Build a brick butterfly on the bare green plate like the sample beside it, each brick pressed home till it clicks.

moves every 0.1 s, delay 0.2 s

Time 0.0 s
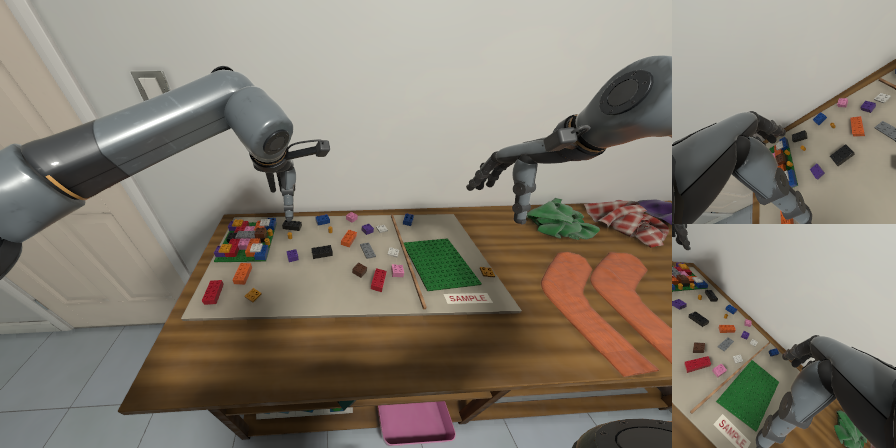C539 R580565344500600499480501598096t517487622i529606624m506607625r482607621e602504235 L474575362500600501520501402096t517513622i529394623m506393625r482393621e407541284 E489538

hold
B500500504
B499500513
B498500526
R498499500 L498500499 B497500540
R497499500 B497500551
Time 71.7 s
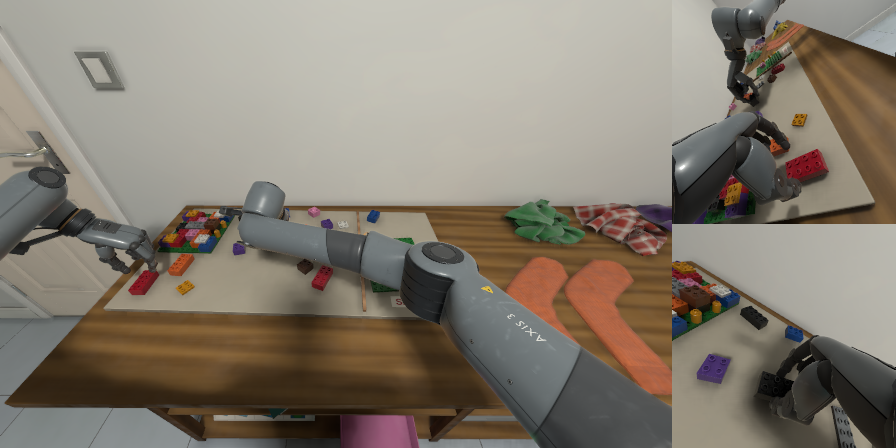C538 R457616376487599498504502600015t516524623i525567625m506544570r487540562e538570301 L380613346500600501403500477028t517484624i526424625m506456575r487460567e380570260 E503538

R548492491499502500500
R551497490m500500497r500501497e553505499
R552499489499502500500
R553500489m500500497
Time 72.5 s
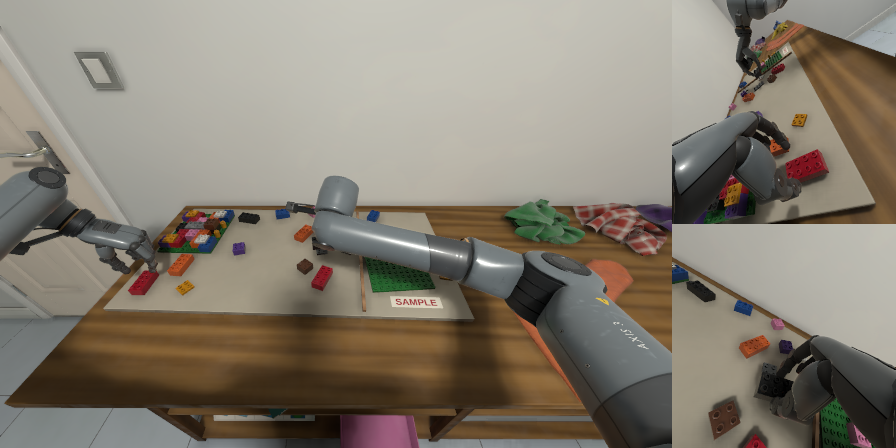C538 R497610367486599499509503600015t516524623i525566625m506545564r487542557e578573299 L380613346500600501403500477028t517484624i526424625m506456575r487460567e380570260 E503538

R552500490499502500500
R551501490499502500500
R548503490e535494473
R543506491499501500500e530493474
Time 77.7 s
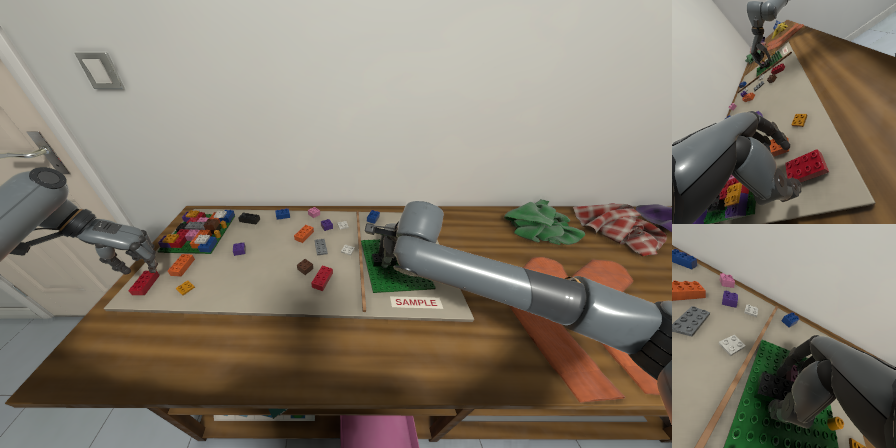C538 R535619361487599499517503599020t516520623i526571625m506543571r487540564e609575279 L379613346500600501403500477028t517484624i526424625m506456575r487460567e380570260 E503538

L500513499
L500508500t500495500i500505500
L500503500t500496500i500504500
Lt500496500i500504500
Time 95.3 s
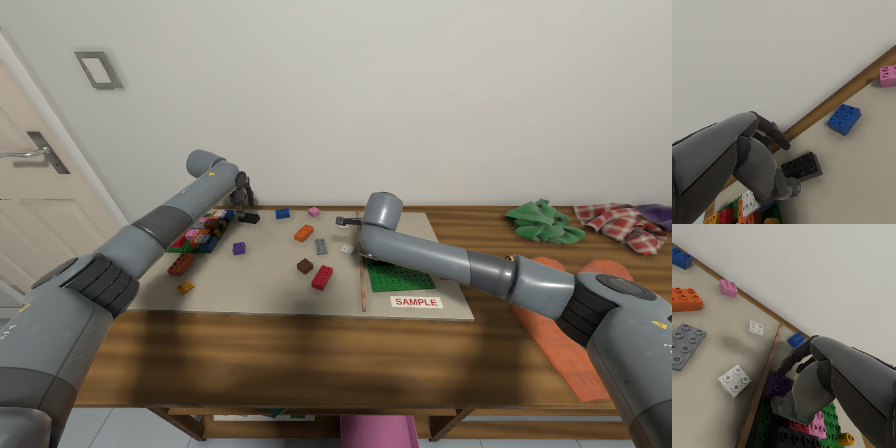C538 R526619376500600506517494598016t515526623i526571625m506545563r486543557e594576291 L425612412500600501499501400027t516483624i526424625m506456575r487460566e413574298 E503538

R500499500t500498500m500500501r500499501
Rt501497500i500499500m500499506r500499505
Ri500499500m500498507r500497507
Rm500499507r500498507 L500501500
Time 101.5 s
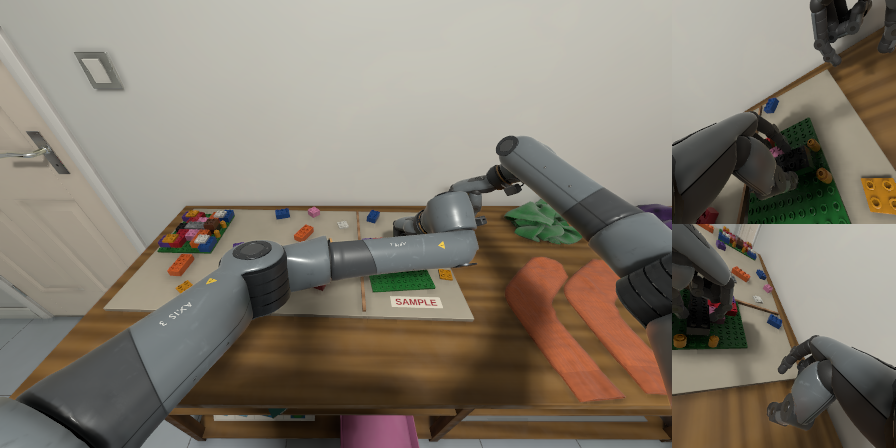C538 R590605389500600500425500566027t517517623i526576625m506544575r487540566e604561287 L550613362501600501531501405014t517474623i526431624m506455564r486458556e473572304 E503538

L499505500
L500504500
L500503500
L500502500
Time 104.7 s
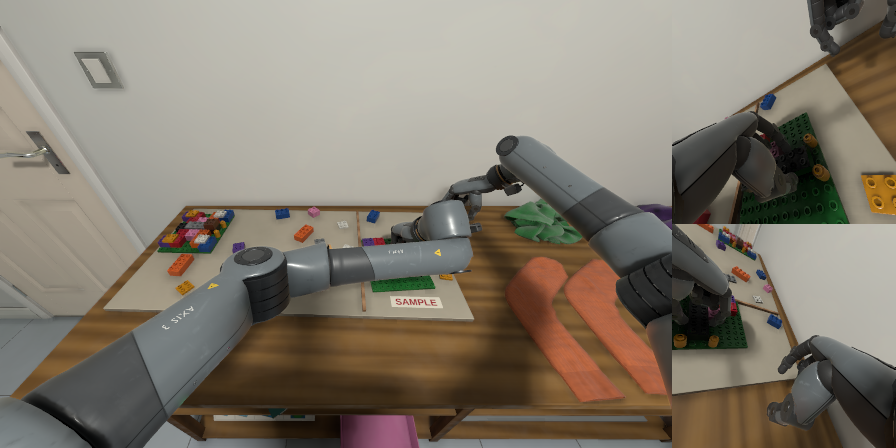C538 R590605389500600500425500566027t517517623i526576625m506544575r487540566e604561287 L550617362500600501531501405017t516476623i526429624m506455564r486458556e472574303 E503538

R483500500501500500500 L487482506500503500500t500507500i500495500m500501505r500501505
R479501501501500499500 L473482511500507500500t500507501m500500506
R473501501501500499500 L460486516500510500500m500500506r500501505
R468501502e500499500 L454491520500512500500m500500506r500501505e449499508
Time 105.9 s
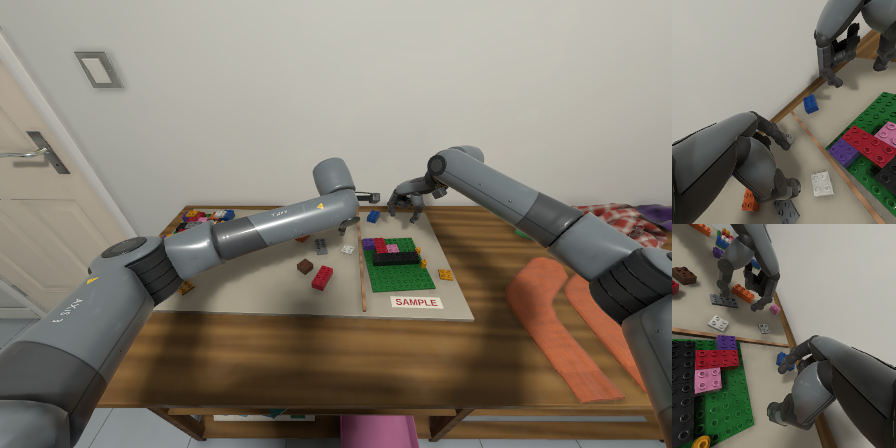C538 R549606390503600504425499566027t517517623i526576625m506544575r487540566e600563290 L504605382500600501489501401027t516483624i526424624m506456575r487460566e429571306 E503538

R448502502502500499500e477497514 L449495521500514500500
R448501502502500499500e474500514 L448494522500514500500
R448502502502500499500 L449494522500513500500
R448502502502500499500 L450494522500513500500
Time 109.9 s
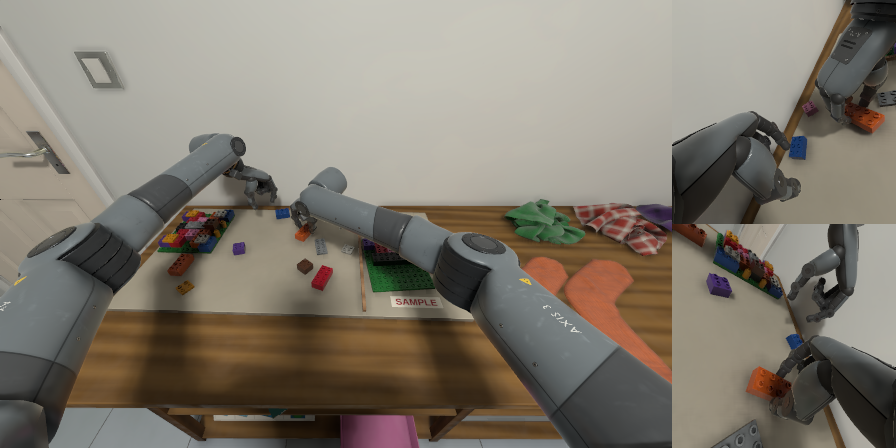C538 R478619394507599512425497566015t516523623i525567625m506544572r487540564e551567304 L443603408500600500438500422027t516483624i526424624m506456575r487460566e416563302 E503538

R543487492500490500500t502508499m500500497r500500497e546495497
R550493491500489500500
R553497490499488500500m500500497r500500497
R554499489499487500500
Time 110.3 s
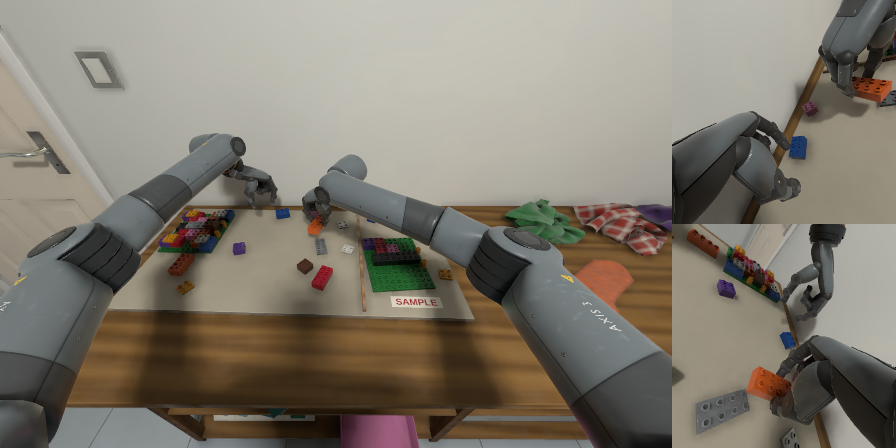C538 R491611391505599514419496558015t516524623i525567625m506544569r487540561e566565304 L443603408500600500438500422027t516483624i526424624m506456575r487460566e416563302 E503538

R554499489499487500500
R554500490499488500500m500500497r500501499
R555500490499488500500e531499484
R555500490499488500500e527498485
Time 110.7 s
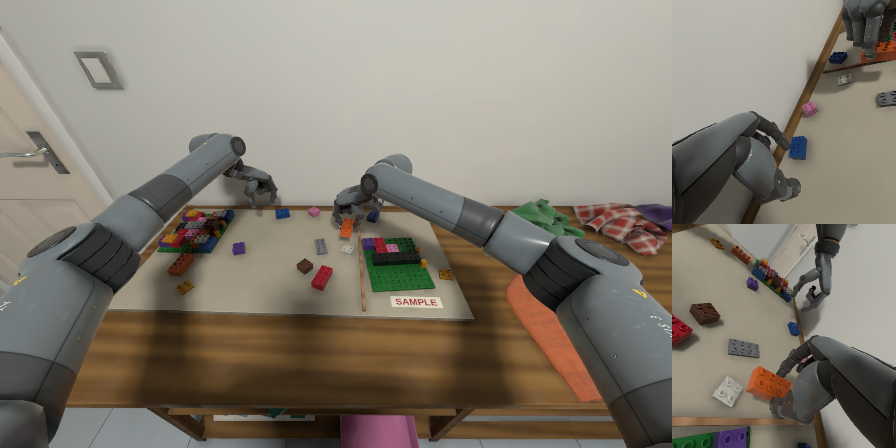C538 R514610387503599515410496542015t517524624i525567625m506544566r487540558e585566298 L443603408500600500438500422027t516483624i526424624m506456575r487460566e416563302 E503538

R554500490499488500500m500501499r500501499e523499485
R551503490499488500500
R545506491499489500500
R534510494499492500500
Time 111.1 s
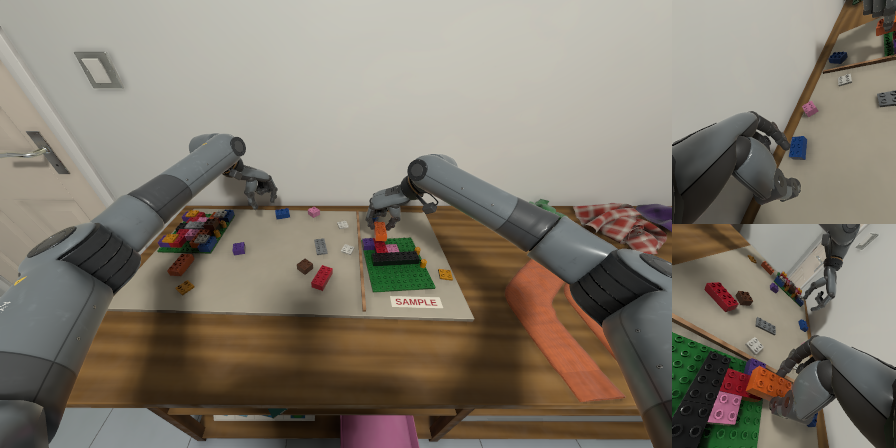C538 R537610383500599515403497526015t517524624i525567625m506544563r487541557e597566292 L443603408500600500438500422027t516483624i526424624m506456575r487460566e416563302 E503538

R518513497
R507513499499499500500
R502508500
hold
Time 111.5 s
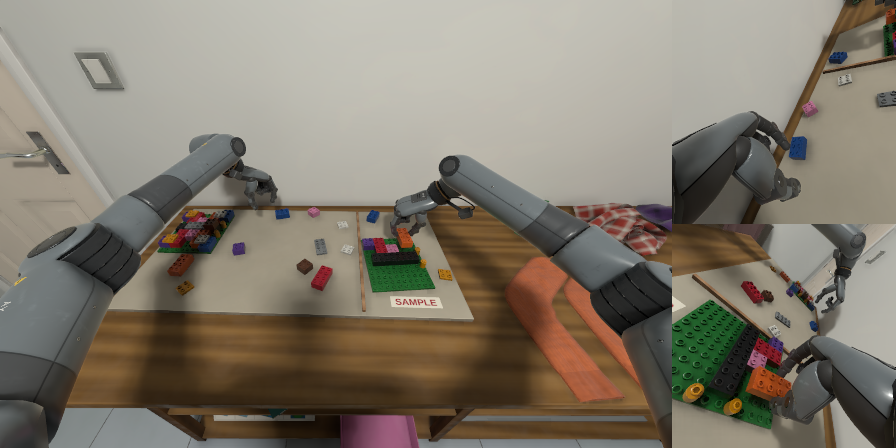C538 R551614380498599514401496514015t517524624i525567625m506545563r487542557e601568288 L443603408500600500438500422027t516483624i526424624m506456575r487460566e416563302 E503538

R500502500
hold
hold
hold
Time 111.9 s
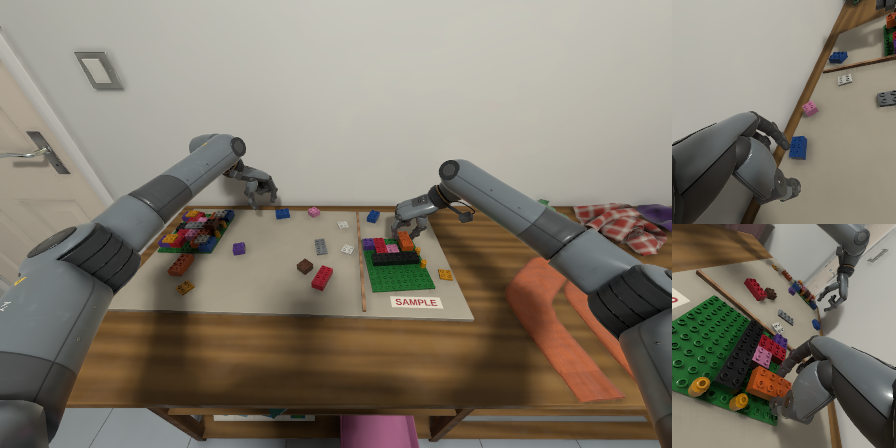C538 R552616380498599513401496514015t517524624i525567625m506545563r487542557e601569288 L443603408500600500438500422027t516483624i526424624m506456575r487460566e416563302 E503538

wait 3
R500496500 L506500502502500501500
R500493499 L513501504504500501500
R500492499 L522502506506500503500
R499493499500501499500 L531503508509499504500
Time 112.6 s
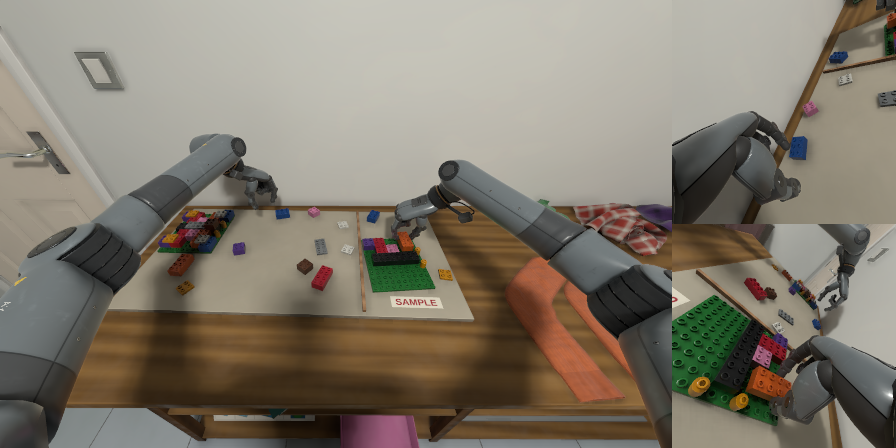C538 R552616380498599513401497514015t517524624i525567625m506545563r487542557e601569288 L444603408499600502438501422027t516483624i526424624m506456575r487460566e416563302 E503538

R498495498499501499500 L540504511511499505500e506505501
R497497497499501499500 L544505512513499506500
R497501498 L547505513514499507500
R499504498500501500500 L546507513513499507500
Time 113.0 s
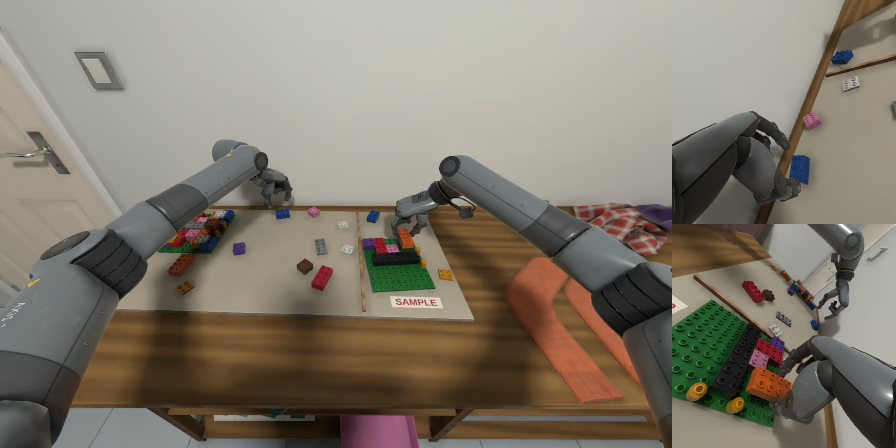C538 R552613379499599513401498515015t517524624i525567625m506545563r487542557e602568288 L456605413493599514438507421027t516483624i526424624m506456575r487460566e418566303 E503538

R499507499 L541508512512499506500
R500507500 L533510510510499504500
L521511506507499503500
R499502500 L510511503
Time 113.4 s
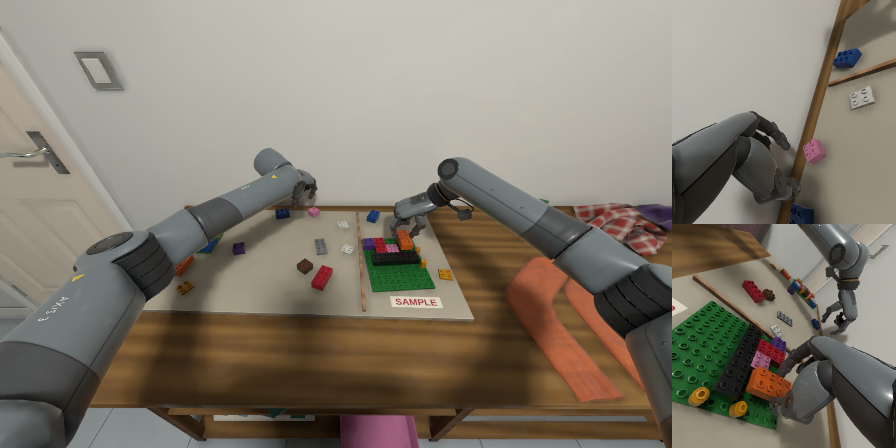C538 R551614379500599512401498517015t517524624i525567625m506545563r487542557e602568288 L475607419483593532439515423027t516483624i526424624m506456575r487460566e427569306 E503538

L503508501
R500501499 L500505500501500500500
hold
hold
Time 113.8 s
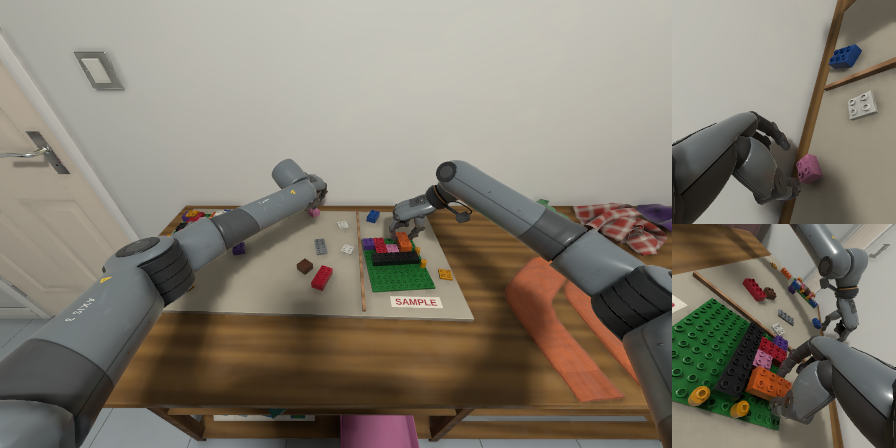C538 R551616379500599512401498516015t517524624i525567625m506545563r487542557e602569288 L481611421480591537439518423027t516483624i526424624m506456575r487460566e432572306 E503538

R500500500
hold
hold
R500500500
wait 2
R498502497
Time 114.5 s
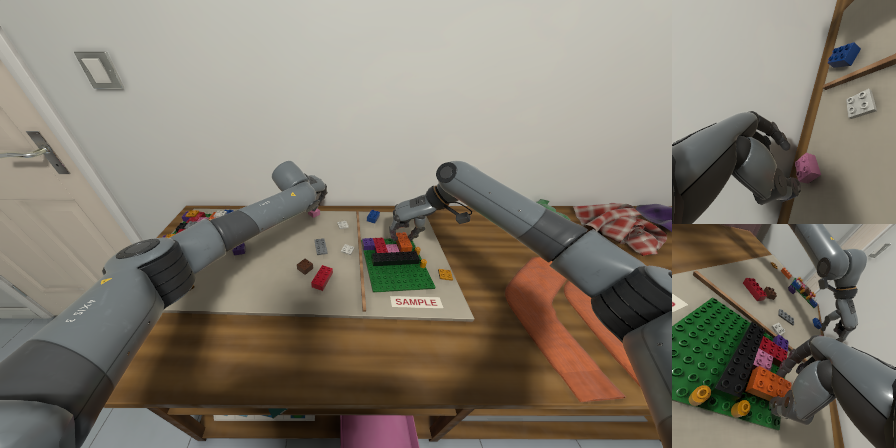C538 R551616379500599512401498516015t517524624i525567625m506545563r487542557e602569288 L481612421480591538439519423027t516483624i526424624m506456575r487460566e432573306 E503538

R496504495499500499500
R497504496e502497498
R498503499500500500500
R500502500
R500502500t503508498r500501500
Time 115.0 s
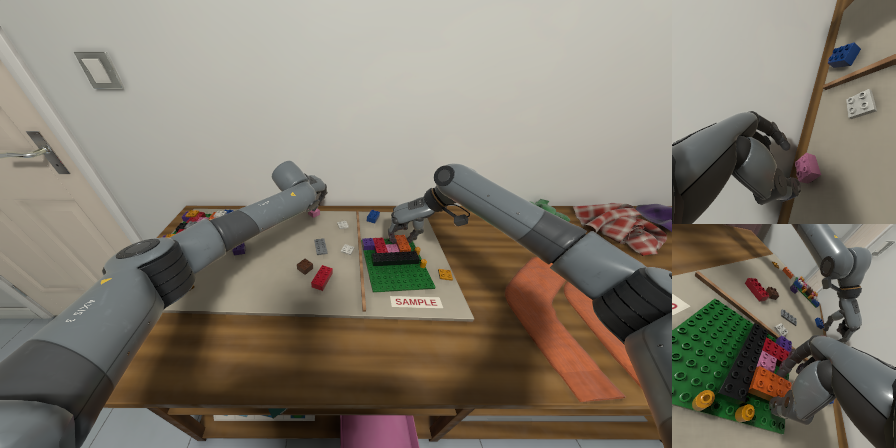C538 R550617377501599511401499517015t517524624i525567625m506545563r487542557e602569287 L481612421480591538439519423027t516483624i526424624m506456575r487460566e432573306 E503538

R500502500
hold
hold
R500502500
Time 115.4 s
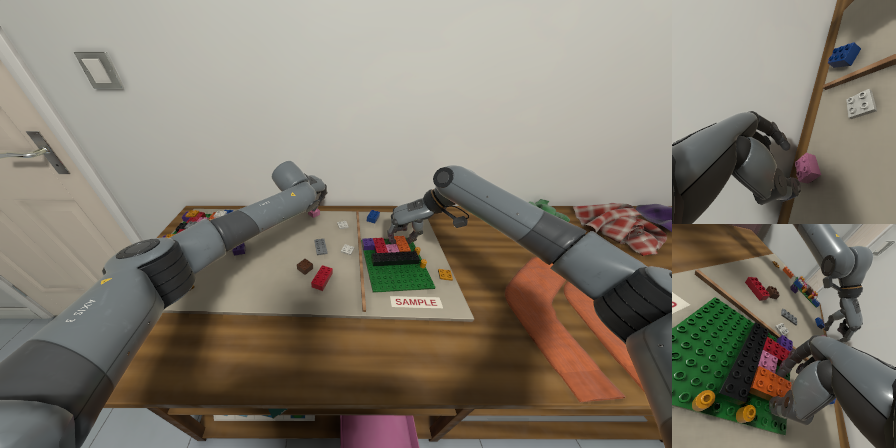C538 R550618377500599512401499517015t517524623i525567625m506545563r486543557e602569287 L481612421480591538439519423027t516483624i526424624m506456575r487460566e432573306 E503538

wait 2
Rt502511498i499490498m500500501
R500503500t503521495i498481494m500500502r500499501
R501506499t504531490i497471488
R501508499t505531489m500499500
R501510499i497470487m500500499r500501499
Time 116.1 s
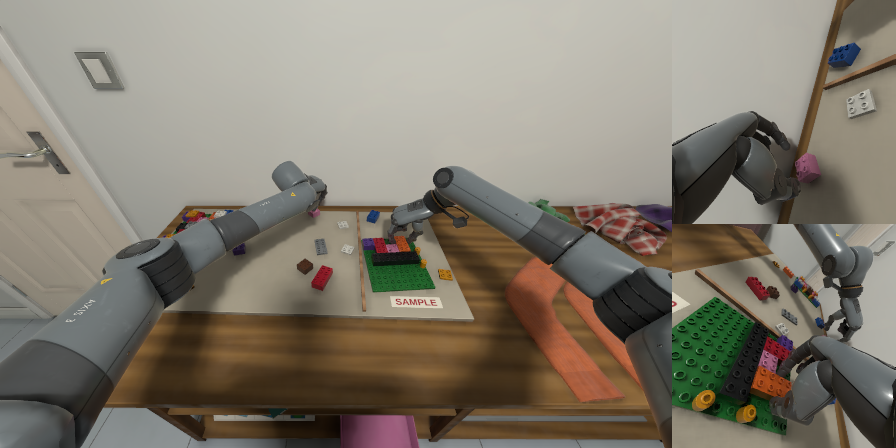C538 R550619378500599512401498516015t517525623i525566625m506545564r486543557e602569288 L481612421480591538439519423027t516483624i526424624m506456575r487460566e432573306 E503538

R501514499
R501516499
R501518498t504529490
R502518498
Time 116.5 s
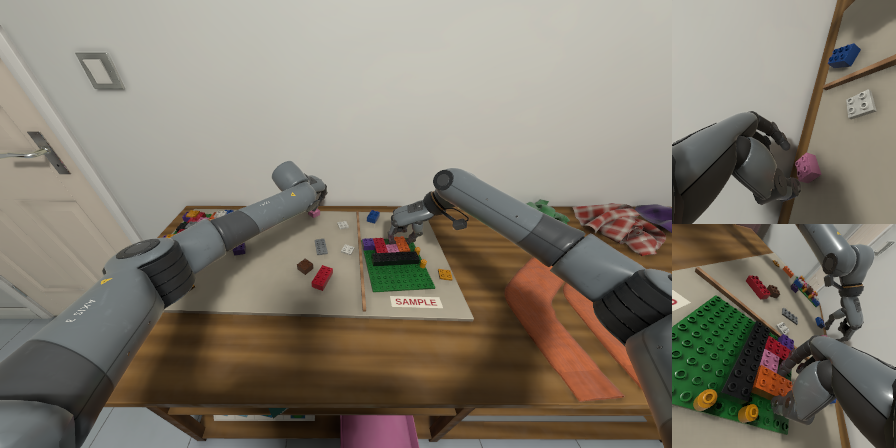C538 R550620378500599513401498517013t515526623i525566625m506545564r486543557e603570288 L481612421481590538439519423027t516483624i526424624m506456575r487460566e432573307 E503538

Rt503523493i498477491
R501512500t502508498i500492498
R501507500t501500500i500501500
R500502501t501499500i500502500
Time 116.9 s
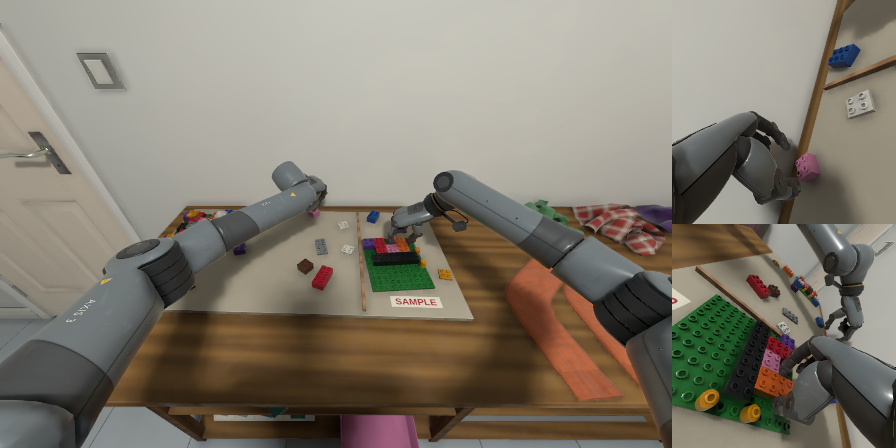C538 R550620378500599513402498517013t514526623i525566624m506545564r486543557e603571288 L481612421481590538439519423027t516483624i526424624m506456575r487460566e432573307 E503538

R500498501t501499500i500502500
R500496501t500498500i500502500
Rt500496500i500503500
Ri500503500
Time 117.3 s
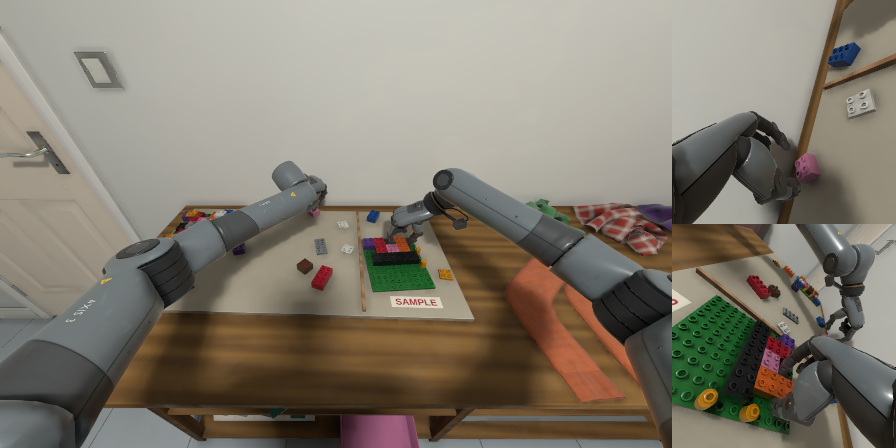C538 R550620377500599511401499517017t515523623i526569625m506545564r486543557e602570287 L481612421480591538439519423027t516483624i526424624m506456575r487460566e432573306 E503538

Ri500502500m500499502r500499502
Rt501499500m500499506r500498506
Rm500500506r500497507
Rm500500506r500498507 L500501500
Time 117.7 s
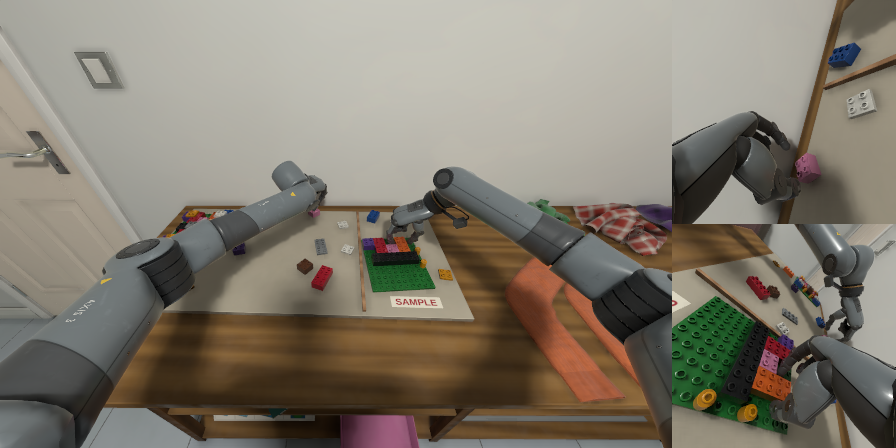C538 R550619377501599512401499517022t515520623i526572625m506544565r486543557e602570287 L481612421480591538439519423027t516483624i526424624m506456575r487460566e432573306 E503538

Rt501500501m500500506 L500504500
Rr500500503 L500508499
L500512499
L500514500t501497500i500502500
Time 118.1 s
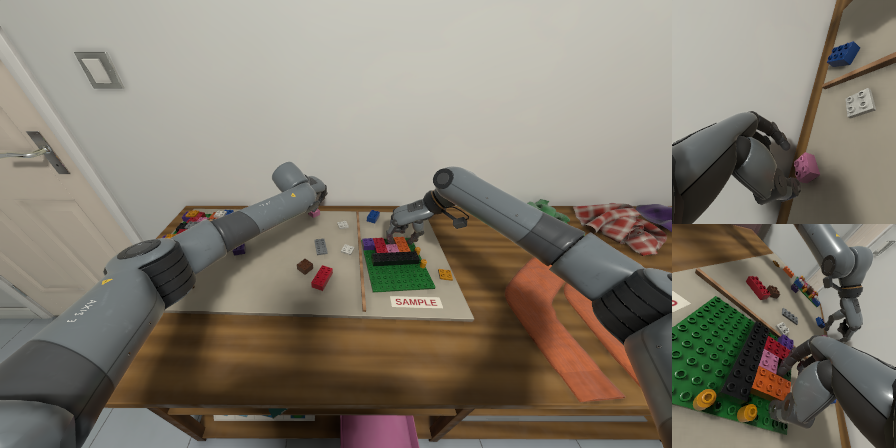C538 R550619377501599512401499517022t516520623i526572625m506544573r487540565e602570287 L481613421480591538439519423027t516483624i526424624m506456575r487460566e432573306 E503538

L500512500t501495500i500504500
L500508500
L500504500t500495500i500503501
Lt500496500i500503501
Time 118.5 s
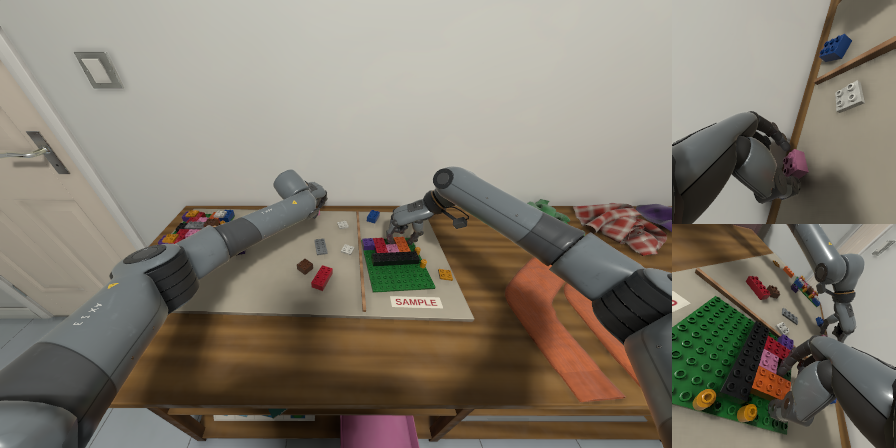C538 R550619377501599512401499517021t517520624i526572625m506544574r487540566e602570287 L481618421481591538439519423022t517480624i526427624m506456575r487460566e433576306 E503538

Lt500496500i500504500
Lt500496500i500506500
L500500500t500496500i500506500
Lt500497499i500504499
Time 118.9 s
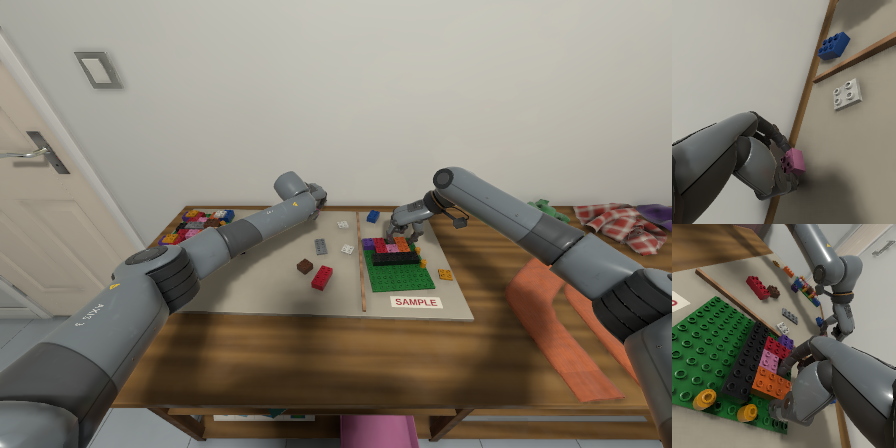C538 R550619377501599512401499517021t517520624i526572625m506544574r487540566e602570287 L481619421480591538439519423016t517476624i526430625m506456575r487460566e434576306 E503538

R500498500 L500499499t501493498i500507497m500500497r500500497
R500493500 L500494499t501492498i500508497
R500488498t500497500i500503500 L501487498t501491498i499508498m500500497r500500497
R504483490499502500500t500496500i500504500 L507481492500502500500m500500497r500500497
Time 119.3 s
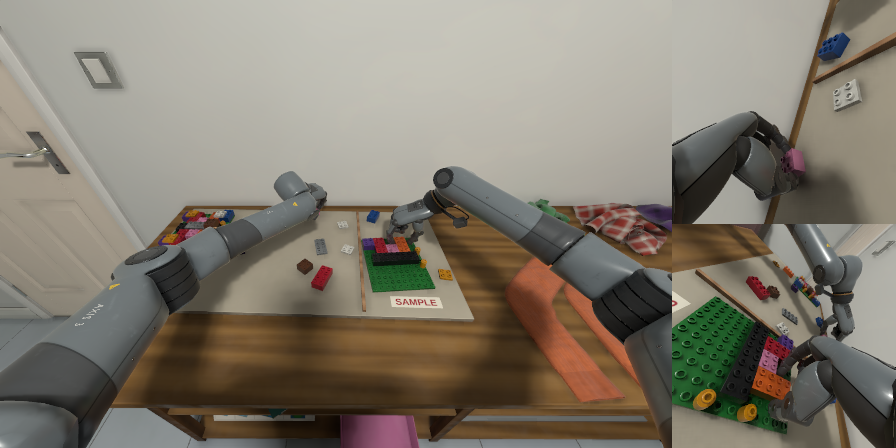C538 R550618377501599512401499517021t517520624i526572625m506544574r487540566e602570287 L482619421480591538439519423015t517476623i525432625m506456573r487460565e433576306 E503538

R509481480499505500500 L514479483500505500500m500500497r500500497e485491499
R515482469498508500500t500498500 L523483474500507500500m500500497
R518485462497509501500e533485465 L529488467500509500500m500500497r500500497
R520488458497510501500 L532495463500510500500
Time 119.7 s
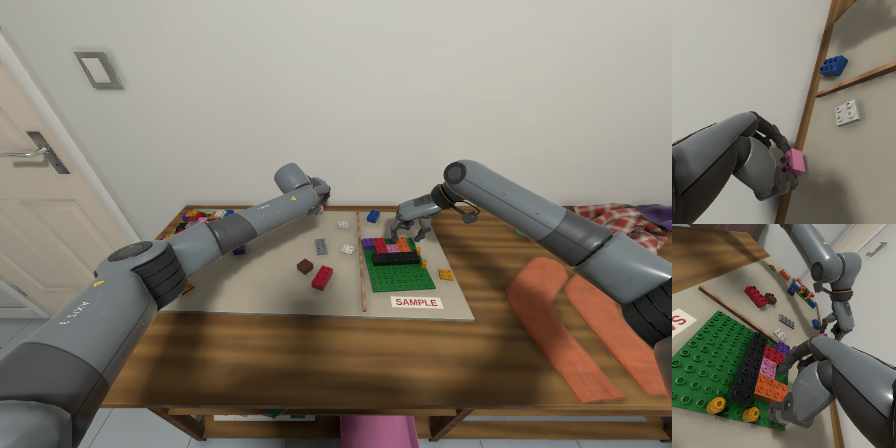C538 R553611371501599511402499522027t517517624i526576625m506544574r487540566e607567283 L486611416482590539435519426014t516475623i525432625m506456570r487459561e430573305 E503538

R520490456497511501500 L533498462499511500500m500500497r500499497
R521490455497511501500 L534500461499511500500
R521490455496511501500 L533499462500511500500m500500497
R521490456496511501500 L534500462500511499500r500499499
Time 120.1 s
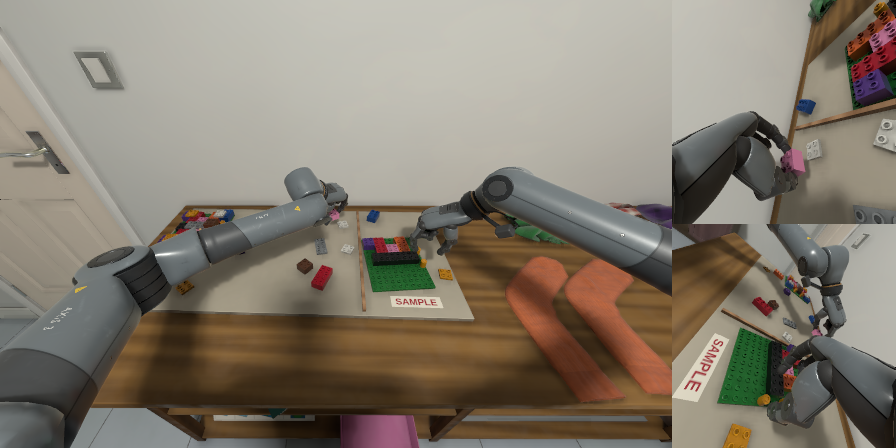C538 R561606353502600507407499537027t517516624i526576625m506544574r487540566e621560266 L500608400488590541424519437014t516475623i525432625m506456566r487459558e423574303 E503538

R520492457497511501500 L534500462499511499500e499501499
R518495461497510501500 L534499461499511500500
R515498467497508501500 L534499461500511500500
R511503479498505501500 L534500462500511500500
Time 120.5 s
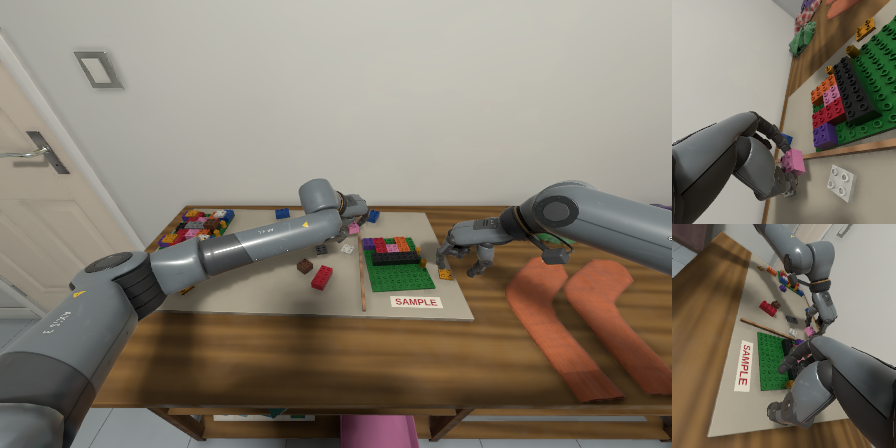C538 R569602336501600503414499550027t517516624i526576625m506544574r487540566e628546244 L514609385495590542416519449014t516475623i525432625m506456564r487458557e422576302 E503538

R507507489499503501500 L534500463499511500500
R503507496 L533501464499510500500
R501505499 L532502464500510500500
L529504467500509500500
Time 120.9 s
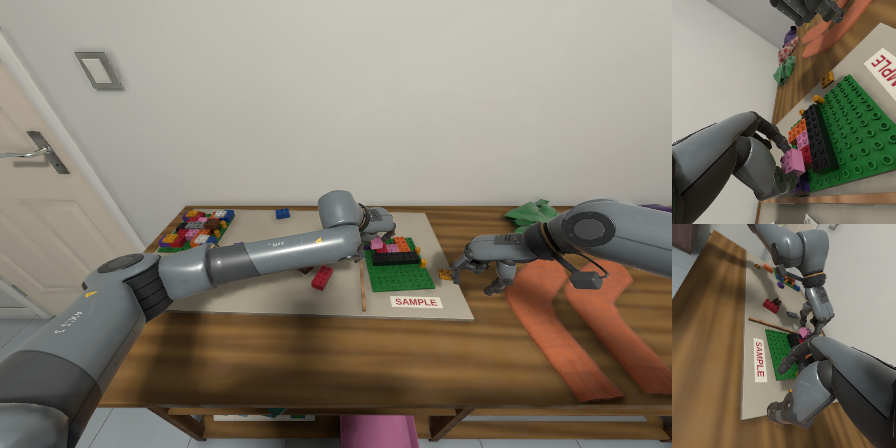C538 R574603326500600501419499558027t517516624i526576625m506544574r487540566e627535233 L529608369501590543409519463014t516475623i525432625m506456564r487458557e425578303 E503538

R500501500 L524507473499508500500
L514511484499505499500
L505513494500502499500
L501510499t503492499m500499499r500499499
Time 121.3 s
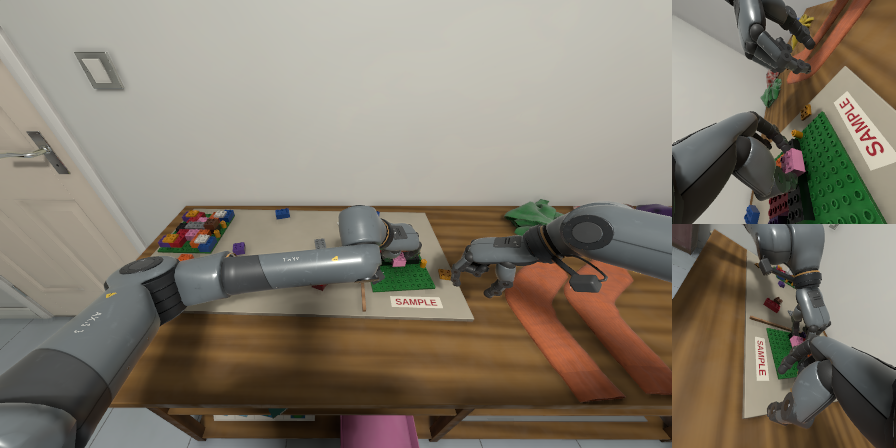C538 R574604325500600500419500558027t517516624i526576625m506544574r487540566e626535233 L542610355507591542405518476014t516475623i525432625m506456564r487458557e430580304 E503538

L500505500
hold
L500501500
hold
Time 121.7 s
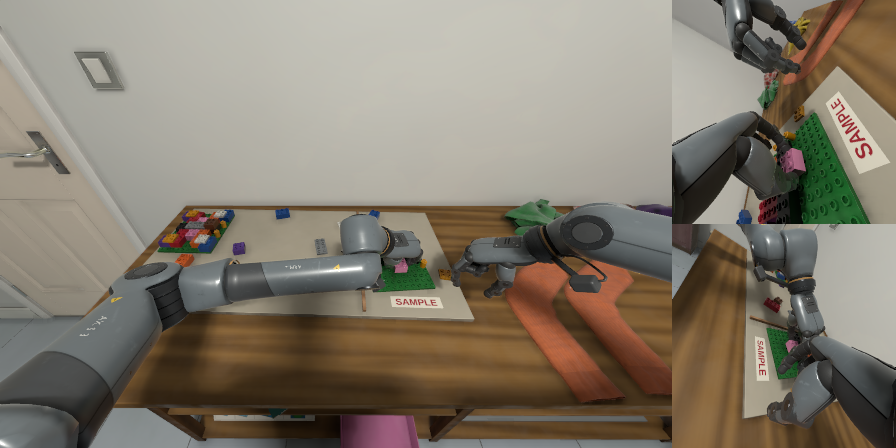C538 R574605325500600500419500558027t517516624i526576625m506544574r487540566e627535233 L543615353508591542404519477015t517475624i525432625m506455563r486457556e430582303 E503538

hold
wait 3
L500502503500499502500e503494503
L500503505501498504500
L500503503501499503500
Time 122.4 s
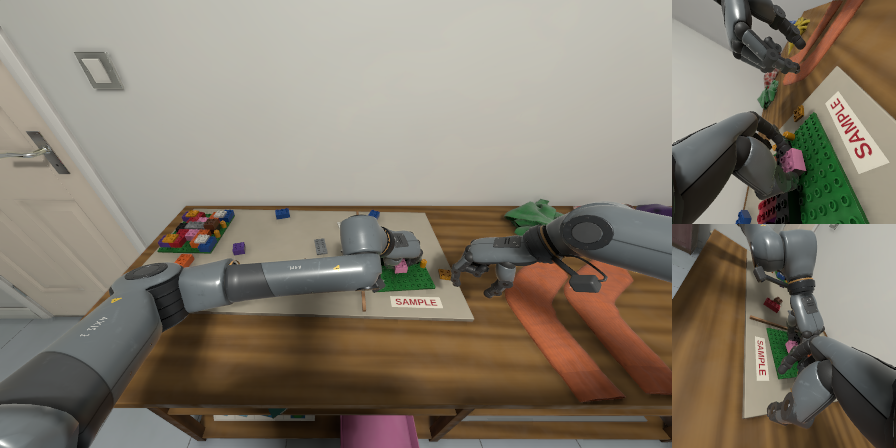C538 R574605325500600500419500558027t517516624i526576625m506544574r487540566e626535233 L543615353508591542404519477015t517475624i525432625m506455563r486457556e430583303 E503538

L500504500
L499503500
L500502501
L500502501
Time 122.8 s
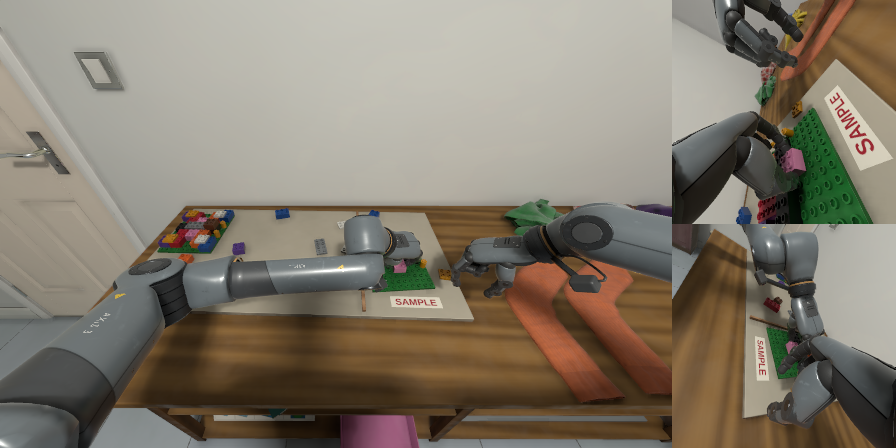C538 R574605325500600500419500558027t517516624i526576625m506544574r487540566e626535233 L543616354504590542404516476015t517475624i525432625m506455563r486457556e432581304 E503538

hold
hold
L500502500t500492498
hold
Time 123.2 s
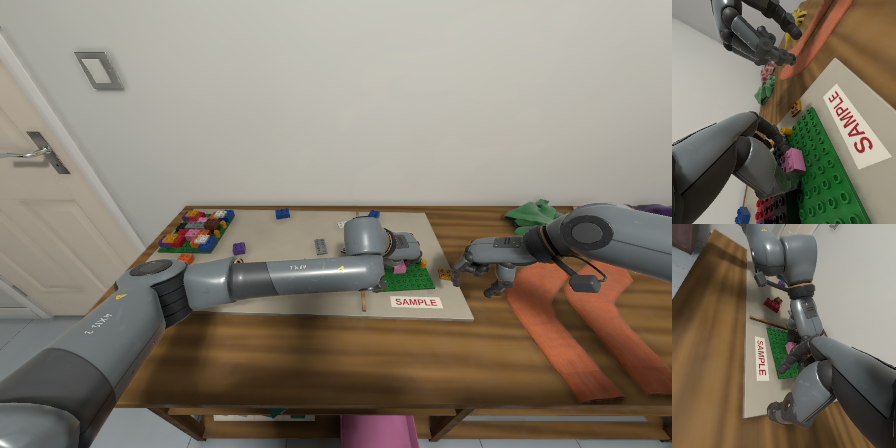C538 R574605325500600500419500558027t517516624i526576625m506544574r487540566e627535233 L543617355504590542404516476015t517475624i525432625m506455563r486457556e432581304 E503538

L500501500
L500501500
hold
Lt502489498i499511498m500500501r500501501
L500502500t503479494i498520493m500500502r500501502
L500503500t504469489i497530488
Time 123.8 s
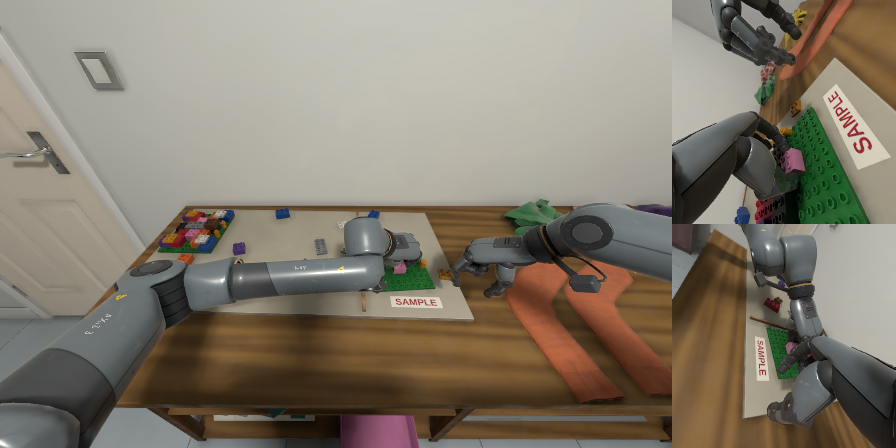C538 R574605325500600500419500558027t517516624i526576625m506544574r487540566e627535233 L543617355504590542404516476015t516475623i525432625m506455563r486457556e432582304 E503538

L500505501m500500501
L500507501m500500499r500499499
L499509502t506470489i498529487
L499511502
